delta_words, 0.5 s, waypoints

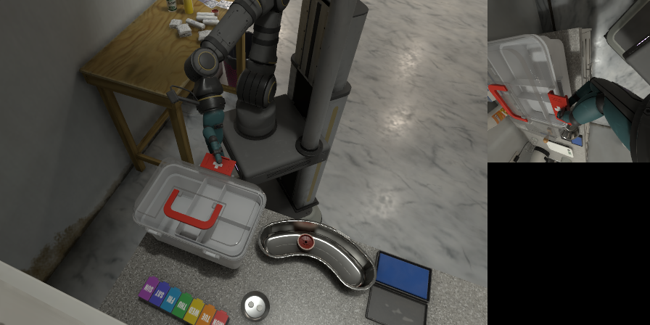R -58 564 417, 27 4 -96, 2 100 5, 0, tips 13 28 104, 15 42 105, 6 37 55. Camera 699, -1 80 59, 100 1 0

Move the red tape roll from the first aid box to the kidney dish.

R down 6 away 1 tipnear 1t501506499i501495498m500500500
